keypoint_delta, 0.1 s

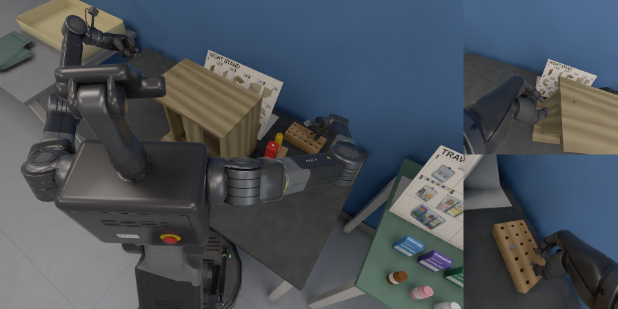R 395 965 773, 0 100 0, 8 0 100, 20, tips 15 29 125, 24 64 125, 6 64 125, -10 40 66, -21 39 60. L -374 649 915, 72 59 -36, -27 -24 -93, 5, tips 15 -33 125, 16 -62 126, 7 -44 74, -9 -40 66, -22 -39 59. Base. Camera 1050, 0 83 56, 100 0 0

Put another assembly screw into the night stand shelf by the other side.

R498500502500500504500500495t500500499i500500500m500501501r500500500l500500500 L500500500499499495501501504t500500500i500500499m500500500r500500500l500500500 B500500500
